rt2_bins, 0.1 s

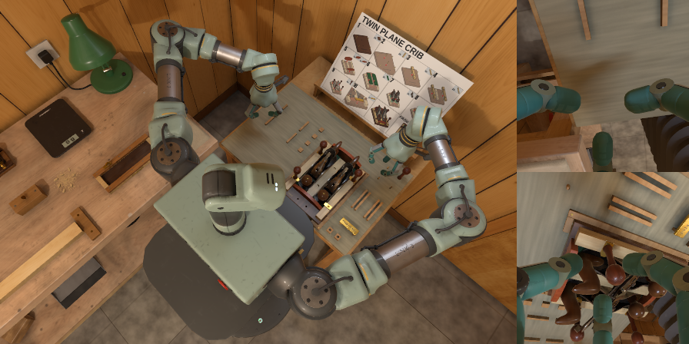R 543 -138 172, -19 8 -98, -98 9 19, 40, tips 0 -28 147, 24 14 147, -24 14 147. L 427 287 150, 0 0 -100, 34 -94 0, 40, tips 0 28 133, 24 -14 132, -24 -14 133. Base. Camera -53 -159 1153, 28 27 -92, 70 -72 0

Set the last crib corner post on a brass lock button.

0 133 124 128 128 126 164 184 128 128 128 128 128 128 128 128 128 128 128 128 128 128 128 183 128 128 128 128 128 128 128 128 128 128 128 128
